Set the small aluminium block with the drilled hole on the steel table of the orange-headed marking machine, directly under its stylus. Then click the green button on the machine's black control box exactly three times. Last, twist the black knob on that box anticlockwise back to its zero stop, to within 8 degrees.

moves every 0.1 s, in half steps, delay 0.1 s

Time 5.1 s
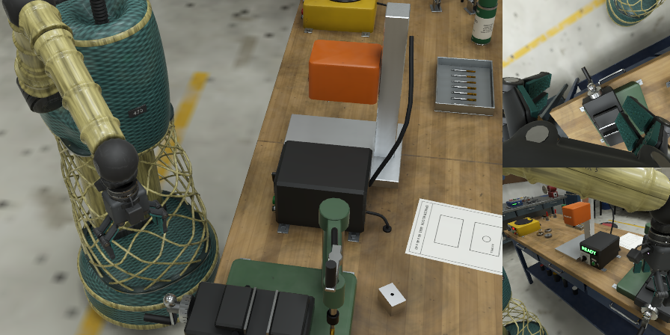C543 R422799513500600500583500555112e363710614

hold
R510502505
R523504514498500499497
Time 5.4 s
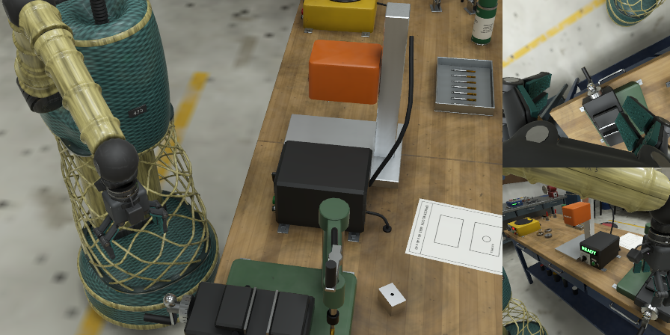C543 R422799513500600500583500555112e363710614

R548508530493500496500
R572512546490500495500
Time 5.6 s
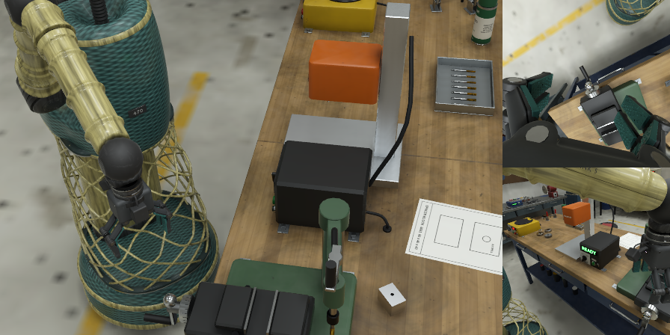C543 R427800516502600497583500555109e365709616

R585516555490500493500
R590518553489500491496
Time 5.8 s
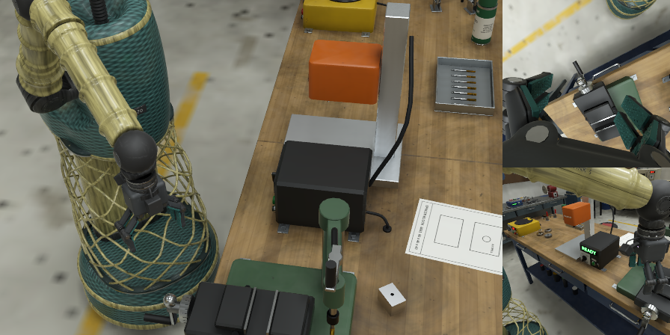C543 R434801521503600494583500555109e368708619

R590518551487500491500
R590518553488500493500
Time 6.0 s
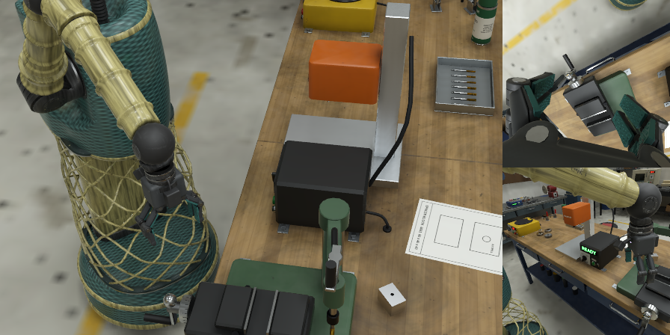C543 R444804526506599490583500555105e372707623

R590518553490500493500
R591520549490500493495
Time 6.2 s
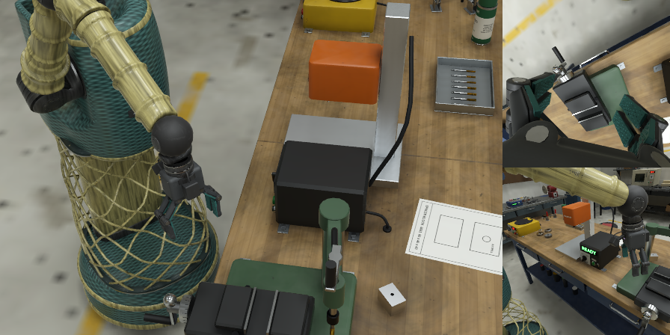C543 R454805532509599485583501555105e377707628

R592520544489498491500
R593518546489498491500
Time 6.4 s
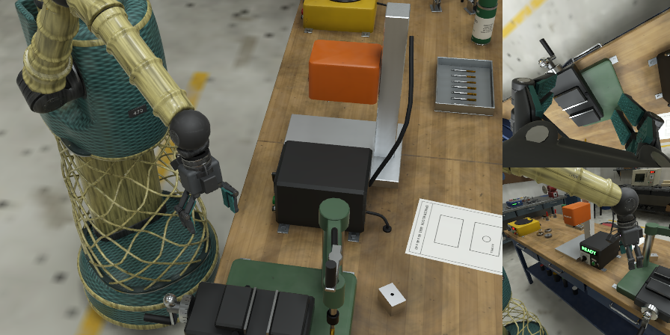C543 R464808537511598481583501555100e383707632

R592518544490500493500
R596520543490500493496e546518522
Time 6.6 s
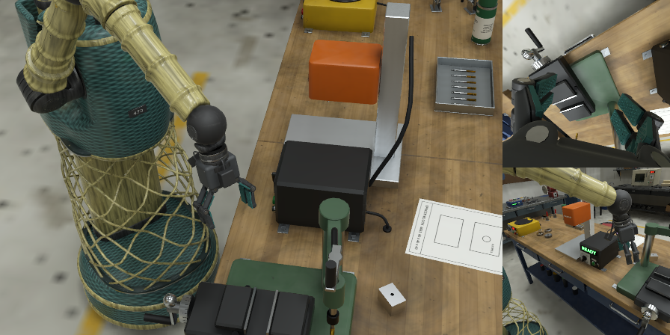C543 R474810542515596478583500556100e388708636

R597522539490500493500e537520506
R595520533491500492497e529520494
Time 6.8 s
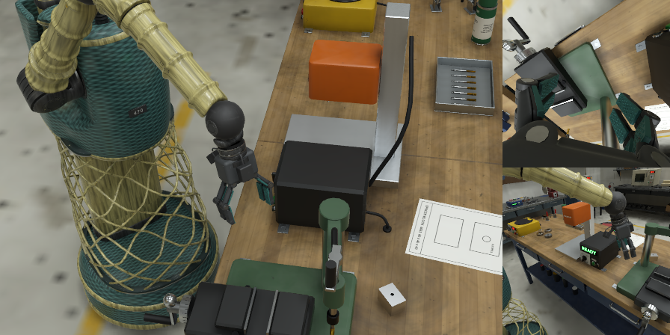C543 R487813548517595473583501555096e396712640

R597520532491500492500e525524480
R599520532490500493500e525530472
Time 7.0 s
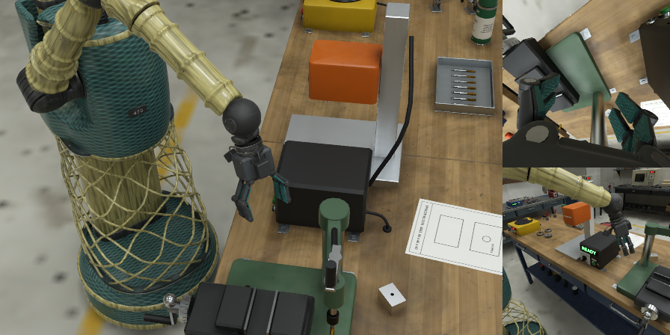C543 R495815551519594471583500555093e398713639

R599520525490498493500e528536469
R599520519492498494495e536542465
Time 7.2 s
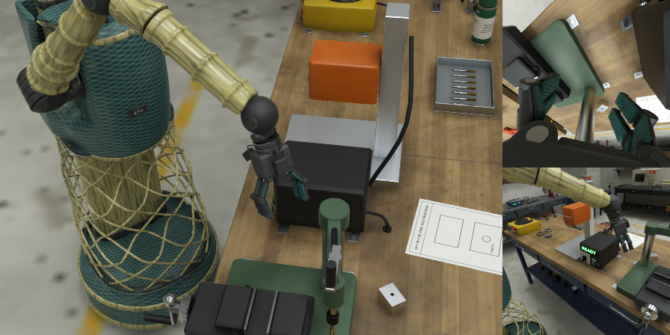C543 R509817555522592466583501556093e403718635

R602522514492500494500e540552459
R602524508492500494500e546558464
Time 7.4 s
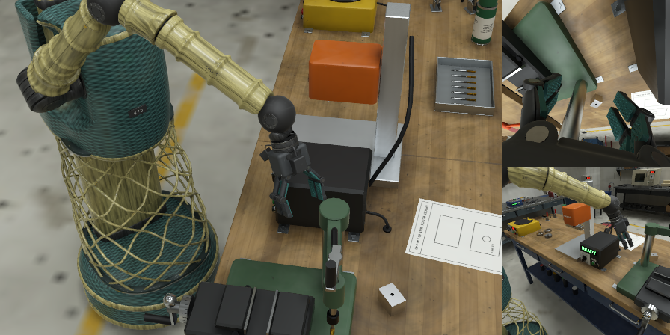C543 R517819556523591465583501556088e405721633

R602524501492500494500e554568470
R600522494494500493495e555576467
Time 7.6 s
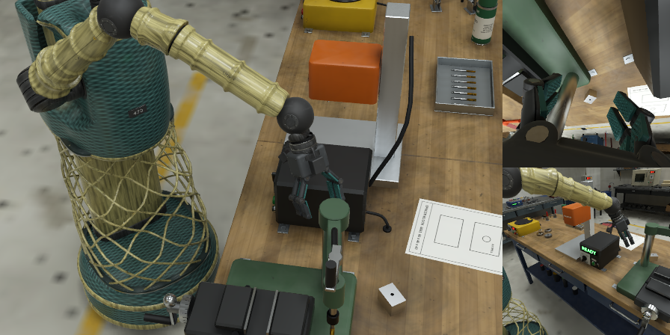C543 R529822557524589462583501556088e411728629

R602526485492498494500e556588463
R600530477490498495497e558598464
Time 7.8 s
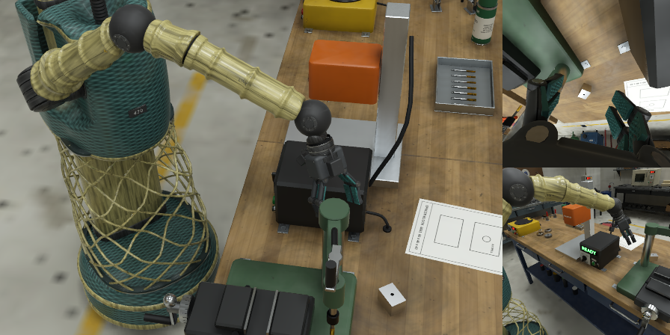C543 R543825556527588460583500556083e420741623

R595536468490500493500e558606471
R588538458486500489500e554612472
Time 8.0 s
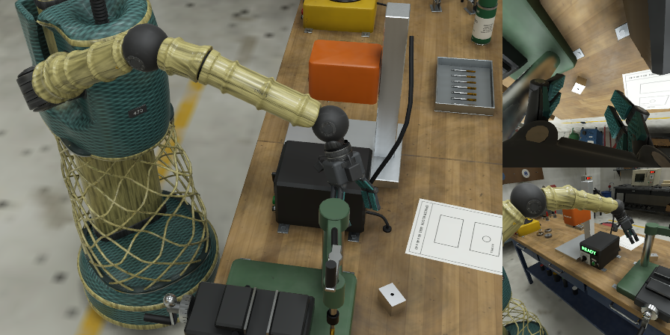C543 R551828554528586458583501556080e423747621

R571544442484500488500e548606478
R550550423482500487496e535594486
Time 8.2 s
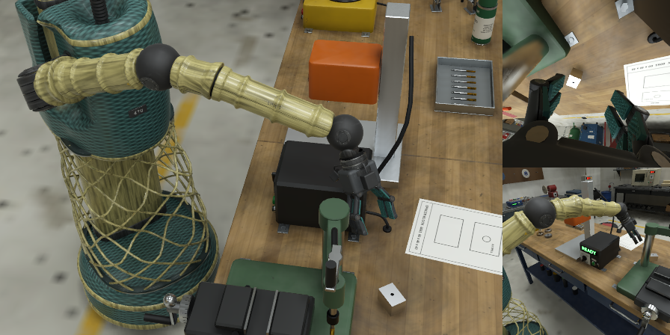C543 R561834547531582453583500555080e432765617

R525550414477498486500e518564484
R497548411477498486500
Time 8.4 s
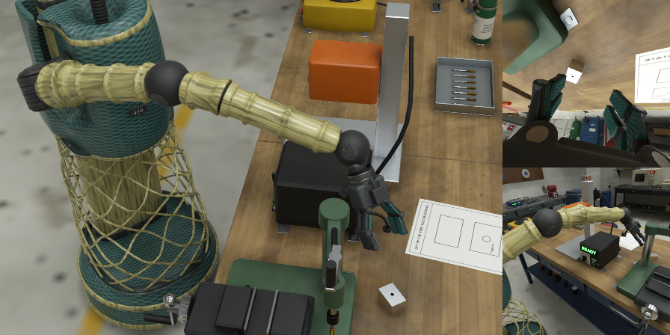C543 R565838541534579449583500556076e434771616

R483536422482500487500
R483524442487500491500
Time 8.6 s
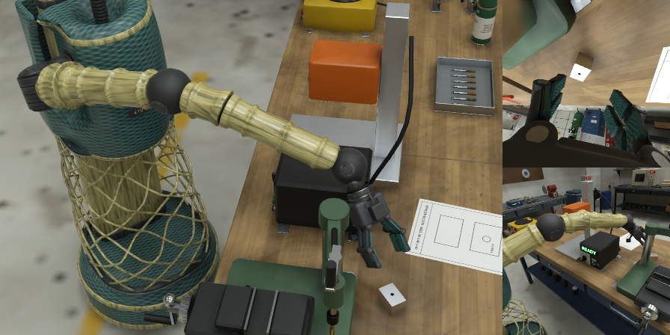C543 R564843532538573443583500556076e435775614

R489514468490500495500
hold
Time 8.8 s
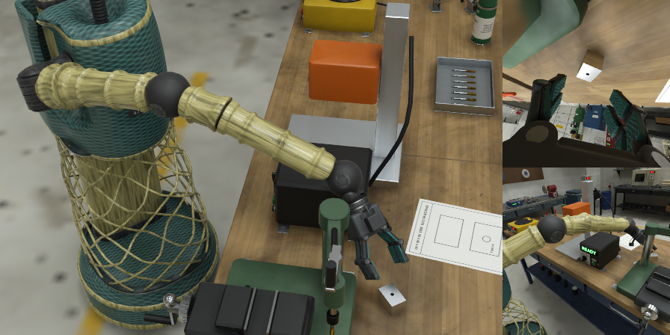C543 R563845527541569441583500556076e434777613

hold
hold
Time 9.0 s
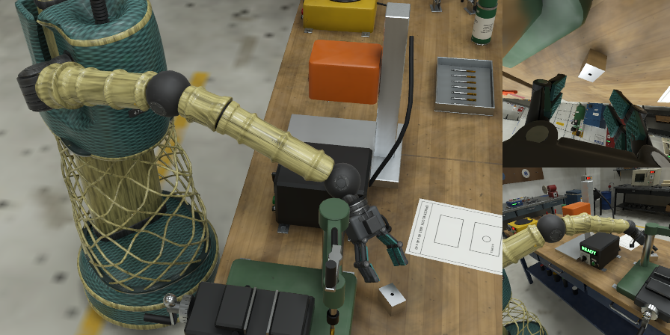C543 R563846526541568439583500556076e434776613

hold
R499500498
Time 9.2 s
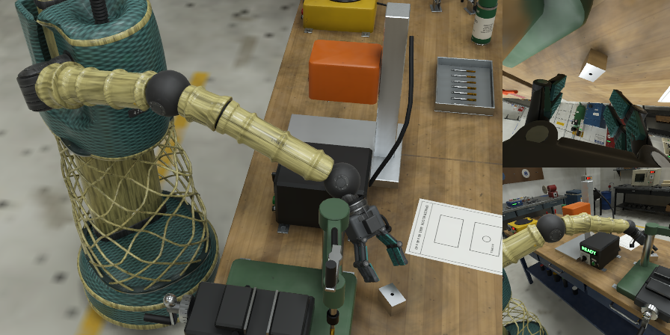C543 R562846526541568439583500556076e434776613

R499504498500500500497
R505520494500502500500
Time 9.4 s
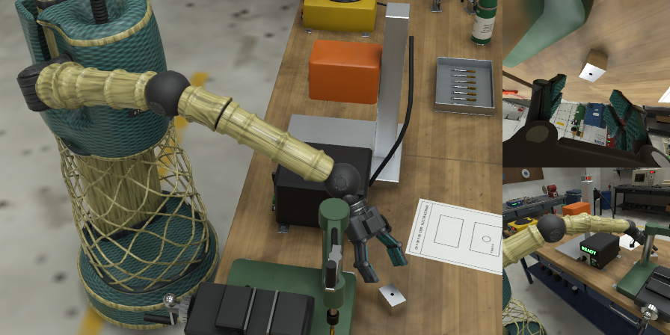C543 R562846526541568439583500556076e434776613

R510542491500504500490
R515566487500506500500
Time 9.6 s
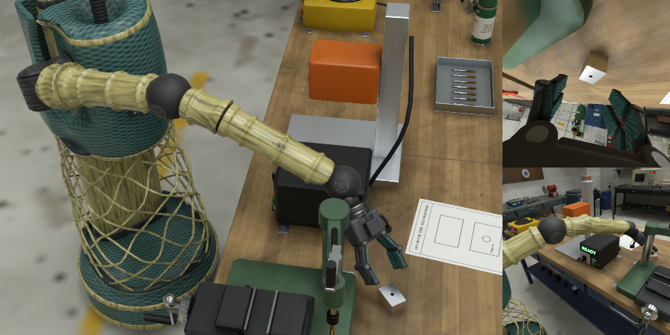C543 R563849525540568439583500555070e435778613

R516574485500506500500
R513560486
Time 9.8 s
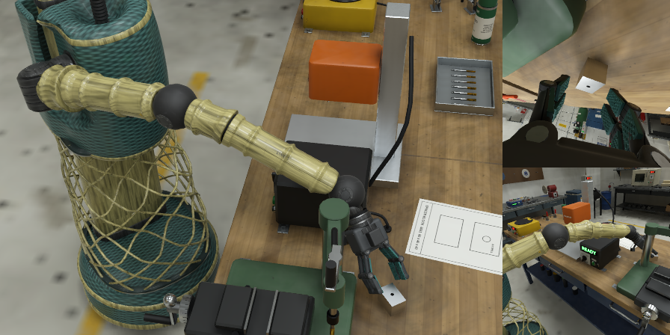C543 R565859523538569438585500553066e438791612

R507538490498502501500
R503514495
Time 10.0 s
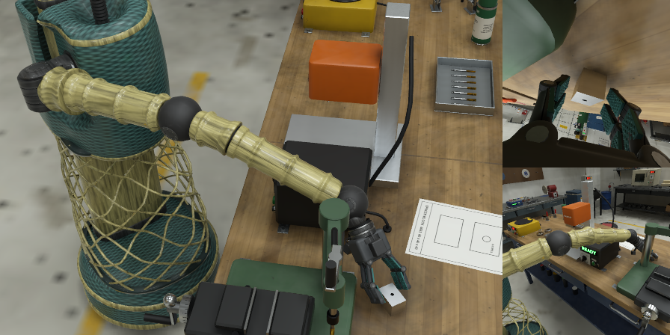C543 R566863522538569438585500552066e439795612

R502504499499500498497
hold
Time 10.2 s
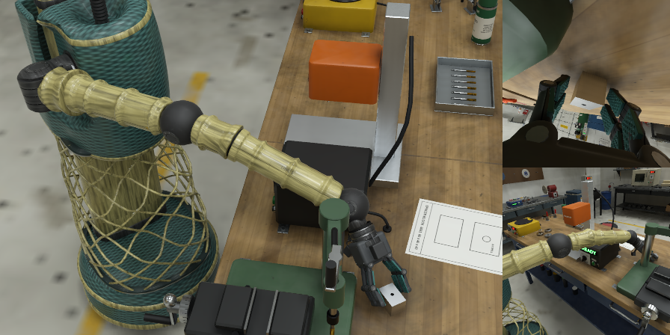C543 R566864522538568438585500552063e440799612

R498498501500500500460
R498498501500500500460
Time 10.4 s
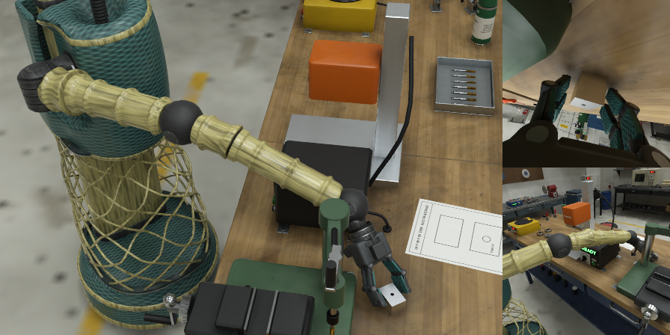C543 R566864522538568438585500552060e440799612

R500500500500500500460
R500500500500500500490
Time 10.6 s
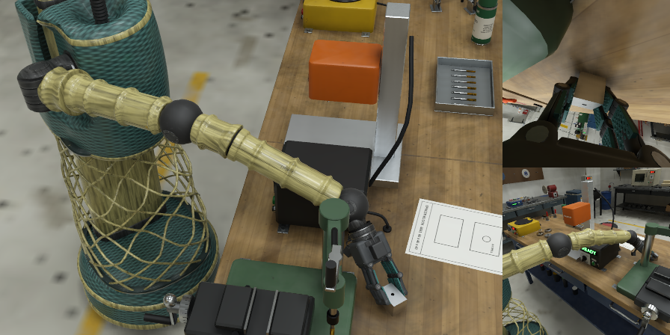C543 R566864522538568438585500552040e440798612

R500498500500500500490
R501486504500500500490
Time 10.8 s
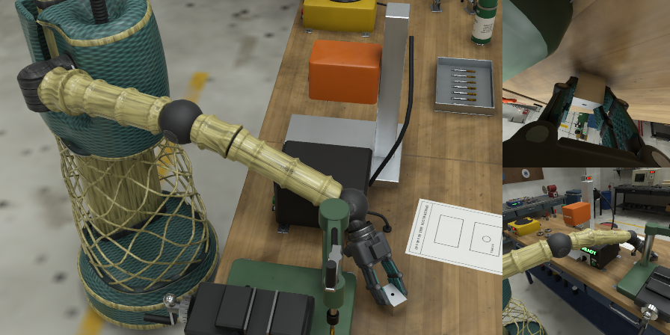C543 R566864522538568438585500552040e440798612

R500468508
R498444513
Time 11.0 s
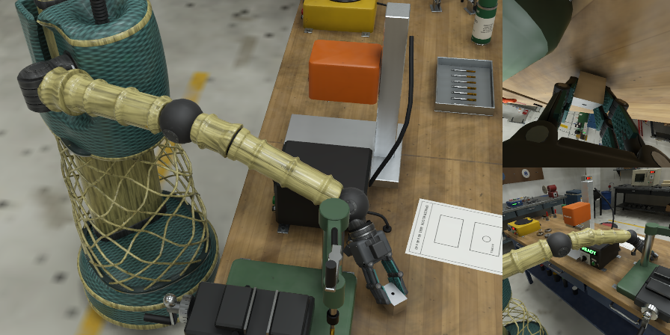C543 R566861523538568438585500552040e440796613

R496428516
R498440513
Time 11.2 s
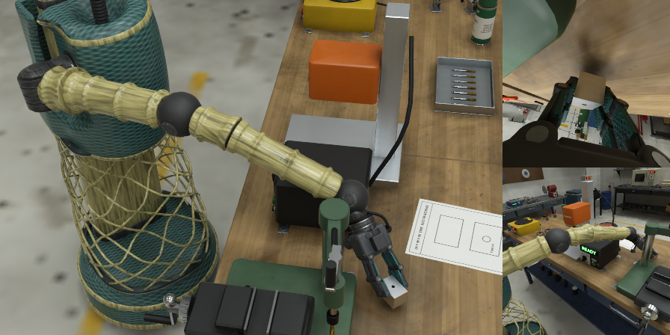C543 R566856524538568438585500552040e439793613

R500464508
R501484504
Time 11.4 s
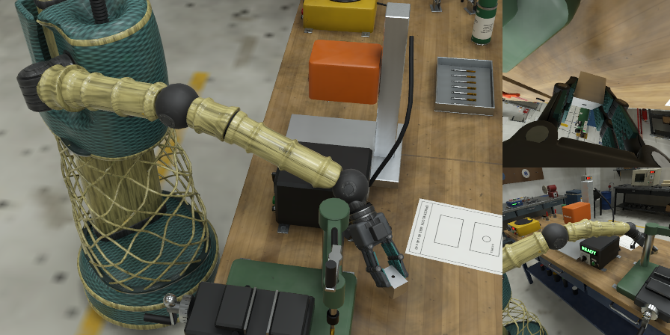C543 R566850525538568438585500552040e439787614

hold
R498496501
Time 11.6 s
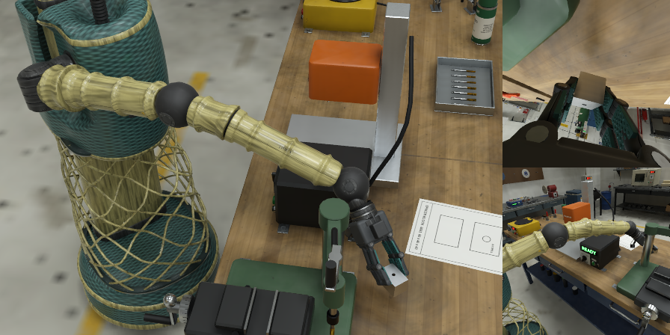C543 R566849525538568438585500552040e438786614

hold
Re498504492
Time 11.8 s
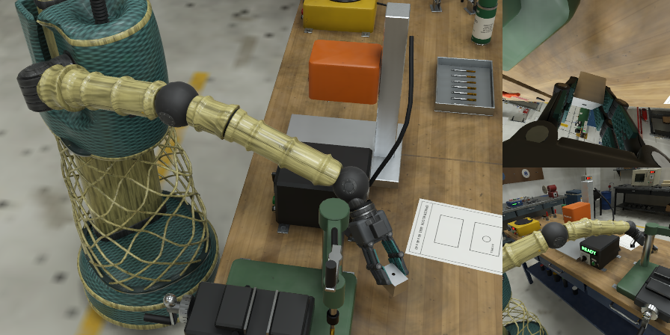C543 R566849525538568438585500552040e438786614

Re494508485
Re489508478
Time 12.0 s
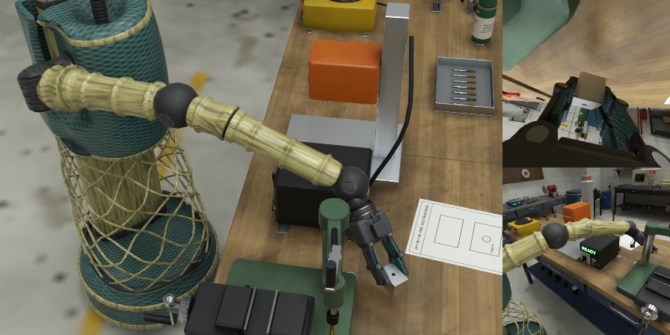C543 R566849525538568438585500552040e438786614

Re488508474
Re489510476
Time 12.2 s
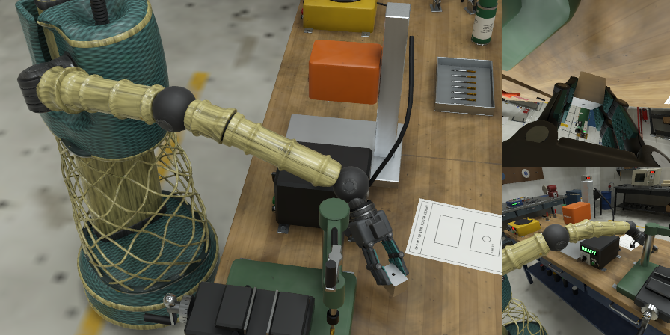C543 R566849525538568438585500552040e437787612

Re489510478
R501498502e489510478
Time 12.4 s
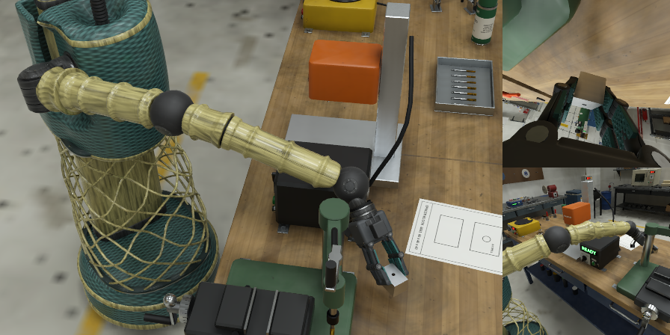C543 R566849525538568438585500552040e435788609

Re489514476
Re489516478
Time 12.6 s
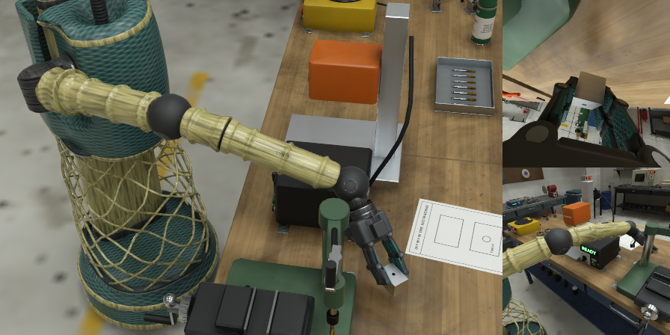C543 R566849525538568438585500552040e434789607

Re490516480
Re490518480
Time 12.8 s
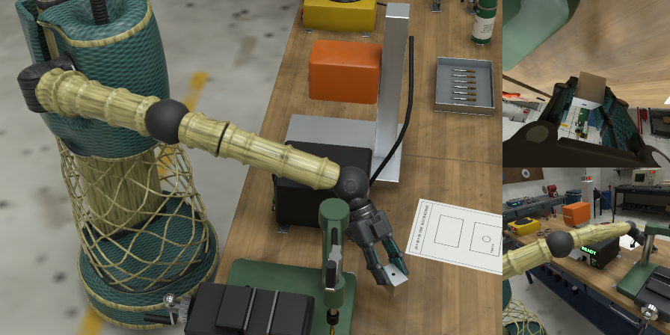C543 R566849525538568438585500552040e433791604

Re493520481
Re493520481
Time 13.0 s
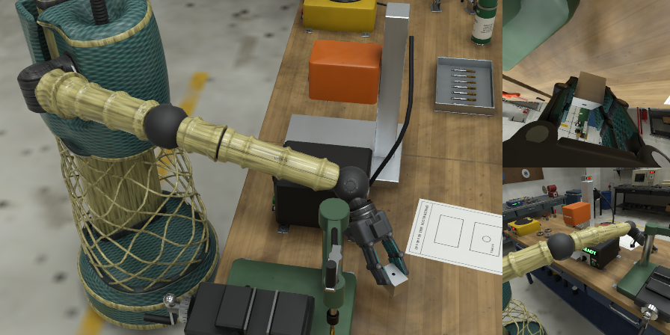C543 R566849525538568438585500552040e431794601

R497496505e490512480
R490488515498496501500e473482472
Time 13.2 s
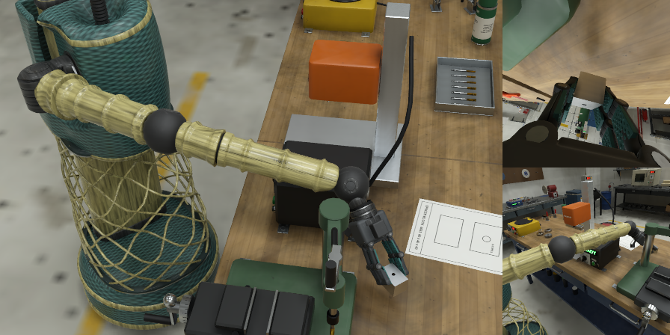C543 R566849525538569438585500552040e431796600

R475474530498492501500
R458458550500488500500
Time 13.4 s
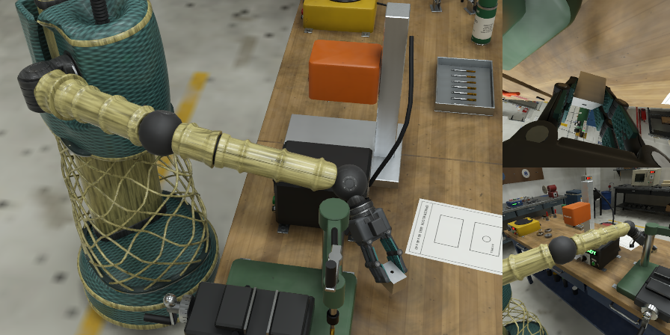C543 R565848527539568438584501554040e428795598

R446450566502486499500
R442446573502484499500e416402462
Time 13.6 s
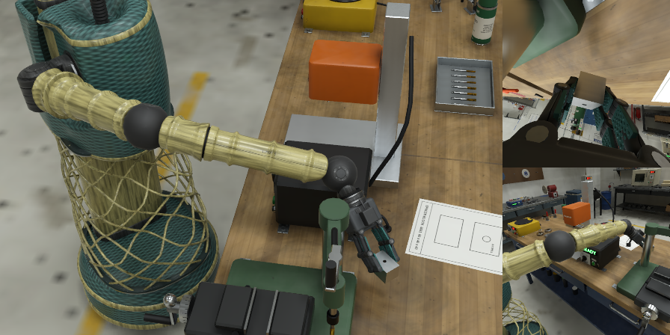C543 R558841535543567440581500559040e416779591

R441446576502484501500e418416468
R441446576502484501500e422424475
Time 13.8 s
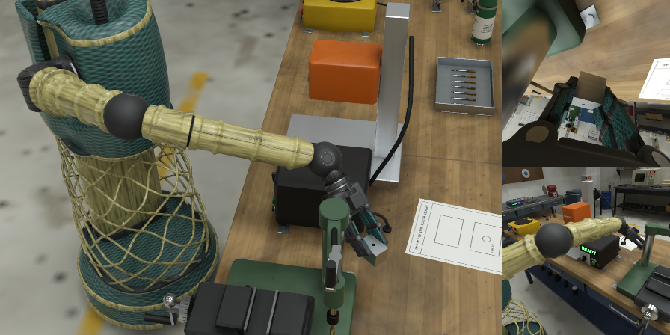C543 R553837541546567442578500562040e412774589

R441448576502484501500e427428484
R439448578501484502500e428432488
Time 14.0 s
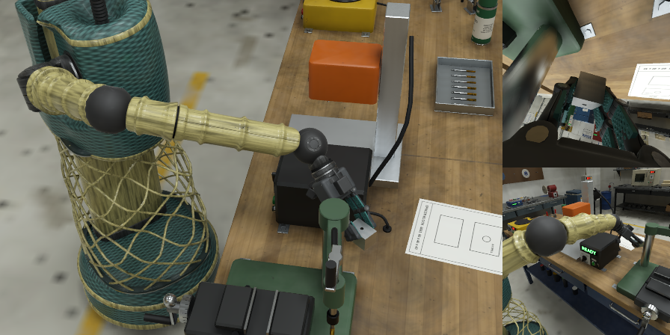C543 R547831549550567445574500567040e403765586

R440450580501484502500e431436493
R440454582502486501500e434442496
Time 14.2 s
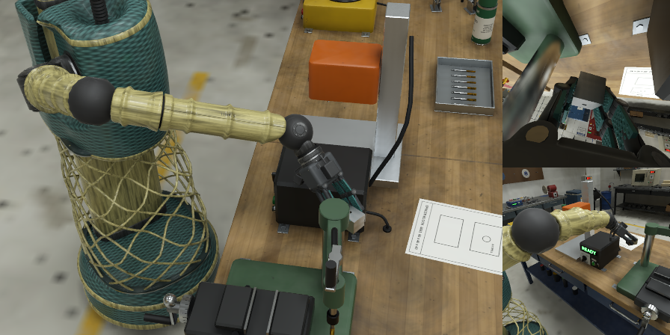C543 R540826558553567448570500571040e395758584

R440458582502486501500e437448498
R440460582501486502500e438450501
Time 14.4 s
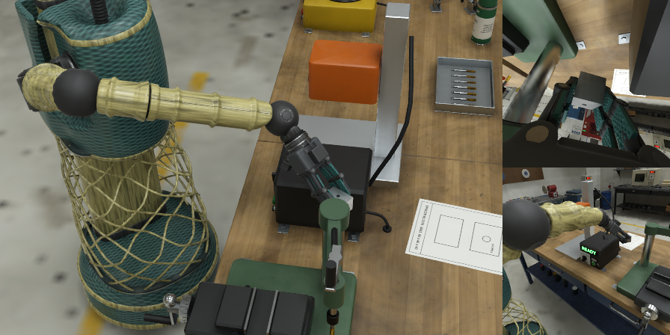C543 R533821567555568451566500575040e388751584

R443462583501486502500e443456504
R442466586501486502500e445458505
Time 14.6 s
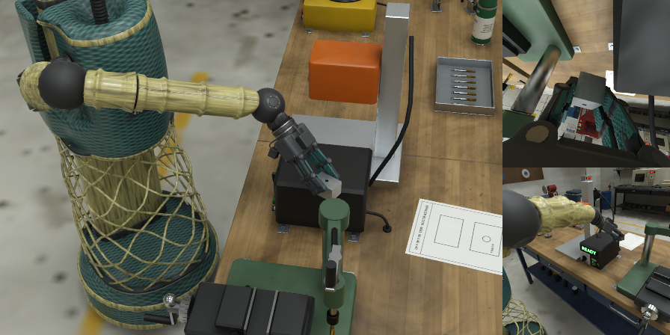C543 R527817576558568454562500578040e381745584

R442468588500488500500e448460507
R445474589502488499500e455464511
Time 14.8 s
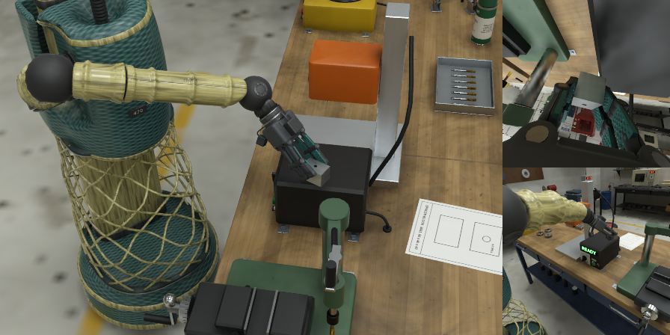C543 R521813585560568457558501581040e374741584

R443482591502490501500e460468512
R446488593501490502500e467468514
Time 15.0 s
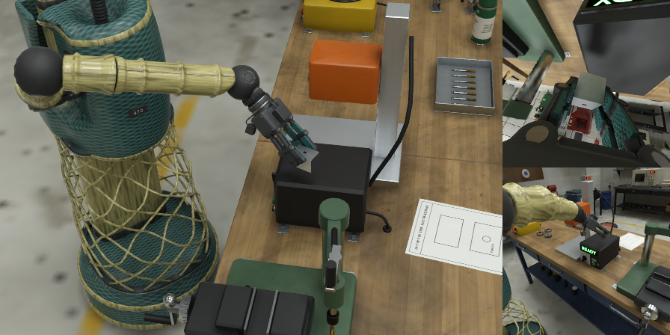C543 R514810595562568460554500584040e369737585

R448494594501492502500e474470518
R449504598501494502500e485472519
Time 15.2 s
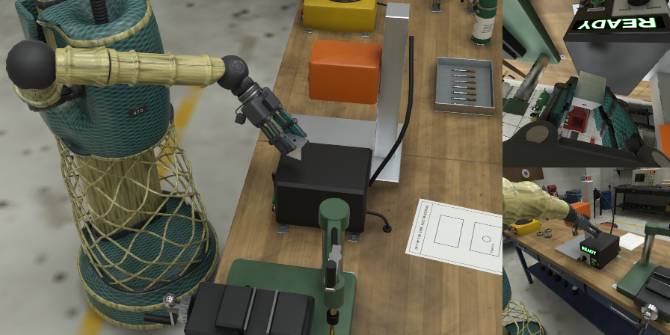C543 R508809605563568462551500586040e365733587

R452514599501496502500e496474522
R458526598e509478524
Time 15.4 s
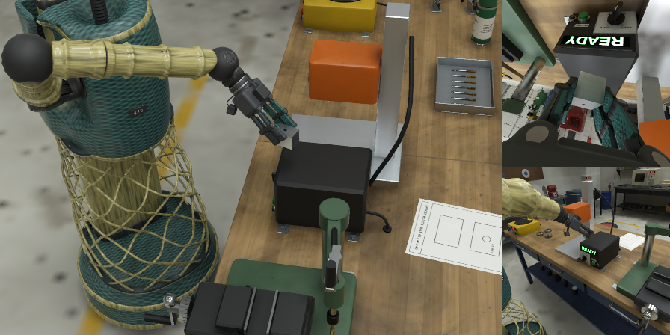C543 R503810616564568463550500587040e363730589

R465534595e522484527
R473540595500498500500e537488527
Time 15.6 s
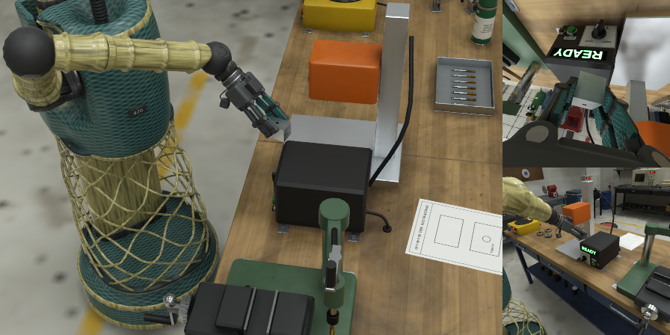C543 R498813626564568463549501587040e364728592

R482548597500496500500
R498554594502494501500
